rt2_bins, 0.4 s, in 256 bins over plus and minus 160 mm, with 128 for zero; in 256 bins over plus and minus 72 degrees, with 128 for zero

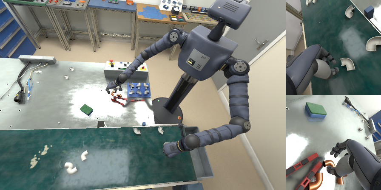R 541 -444 55, -1 0 -100, 73 -68 0, 34, tips 15 22 124, 23 71 125, 7 71 125, -9 40 66, -22 39 59. L 611 228 191, -17 15 -97, -79 57 22, 4, tips 15 -33 124, 16 -60 126, 6 -44 75, -10 -40 66, -22 -39 59. Base. Camera 899 121 1011, -48 -30 -83, -67 73 13

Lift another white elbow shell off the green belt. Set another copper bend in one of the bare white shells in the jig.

0 125 122 126 128 127 127 164 128 128 128 128 128 128 128 128 128 128 128 128 128 128 128 130 118 126 128 128 117 245 128 128 128 128 128 128 128 128 128 128 128 128 128 128 128 128 128 128
